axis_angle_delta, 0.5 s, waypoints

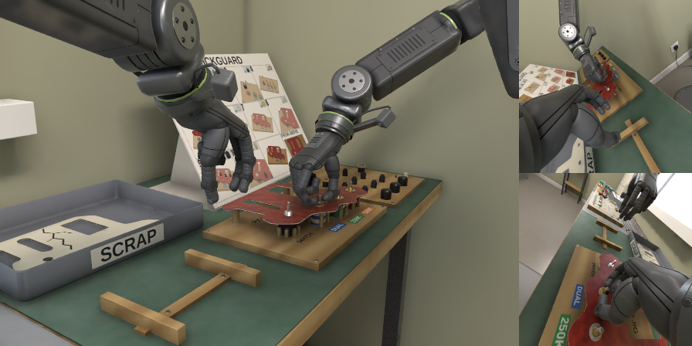R 438 -28 29, -16 2 -99, 2 100 2, 5, tips 14 26 90, 15 52 91, 5 36 61, -8 34 55, -19 33 49. L 383 178 108, 0 0 -100, -38 92 0, 40, tips 13 -13 104, 20 -66 105, 6 -65 105, -8 -34 56, -18 -33 50. Base. Camera -68 461 273, 78 -57 -26, -59 -81 1

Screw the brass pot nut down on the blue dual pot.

right position: -0.1 0.1 0.0; rotation: 0.01 0.00 1.00 60.3; gripper: 0.6; thumb: 0.1 0.1 0.1; index: 0.0 0.0 0.1; middle: 0.0 0.0 0.0; ring: 0.0 0.0 0.1; little: 0.1 0.0 0.1
left position: 0.0 0.0 0.0; rotation: -0.08 -0.57 -0.82 0.1; gripper: 3.9; thumb: 0.0 0.0 0.0; index: 0.0 0.1 0.0; middle: 0.0 -0.1 0.0; ring: -0.1 0.0 0.0; little: 0.0 0.0 0.0
